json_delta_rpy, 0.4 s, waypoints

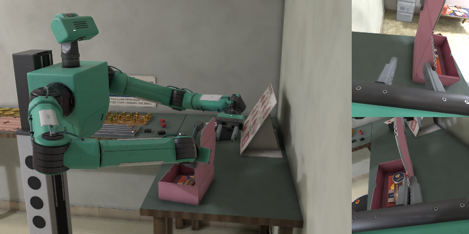R 628 -218 184, 10 89 -45, 99 -13 -4, 3. L 687 32 168, -12 -88 -45, -99 13 2, 52. Base. Camera 843 -1488 714, -22 93 -29, 97 23 -1

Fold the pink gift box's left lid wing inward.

{"right": {"position": {"x": 0.0, "y": 0.0, "z": 0.5}, "rotation": {"roll": 0.2, "pitch": 0.1, "yaw": -0.4}, "grip": 0.00}, "left": {"position": {"x": -34.1, "y": -23.6, "z": 1.2}, "rotation": {"roll": -0.2, "pitch": -0.3, "yaw": -0.2}}, "base": {"forward": 0.1, "left": 0.3, "turn_left": 0.0}}
